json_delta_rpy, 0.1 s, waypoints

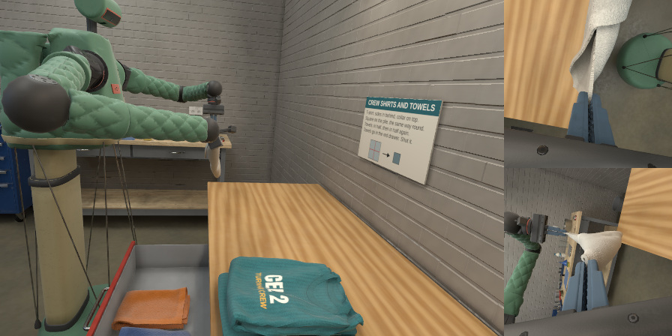R 582 -216 1196, 17 95 -25, 40 -30 -87, 2. L 584 187 1185, 0 -21 -98, -100 0 0, 3. Base. Camera 542 -1461 1387, 16 96 -24, 99 -14 7

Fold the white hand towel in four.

{"right": {"position": {"x": 7.0, "y": -3.4, "z": 11.9}, "rotation": {"roll": -0.7, "pitch": 0.1, "yaw": 0.0}, "grip": 0.00}, "left": {"position": {"x": 4.1, "y": -5.7, "z": -6.2}, "rotation": {"roll": -2.7, "pitch": -0.5, "yaw": 0.6}, "grip": 0.02}}
